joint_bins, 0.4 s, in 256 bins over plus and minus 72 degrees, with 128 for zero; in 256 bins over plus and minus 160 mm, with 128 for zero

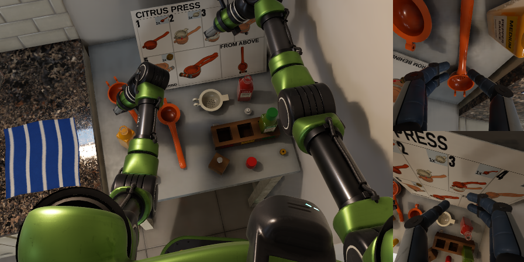R joints -13 54 33 43 -86 58, 761 34 244, 31 18 -93, 56 -83 2, 32, tips 0 -25 145, 12 24 147, -12 24 147. L joints -1 17 69 -39 -99 -51, 574 302 71, 21 12 -97, -57 82 -2, 33, tips 0 26 145, 12 -24 147, -12 -25 147. Torso joints 819. Base. Camera 50 69 1347, 33 2 -94, 5 -100 0

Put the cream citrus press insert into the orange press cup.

128 128 128 128 128 128 64 128 128 128 128 128 128 128 128 128 120 128 132 129 141 96 67 128 128 128 128 128 128 128 128 128 128 128 128 128
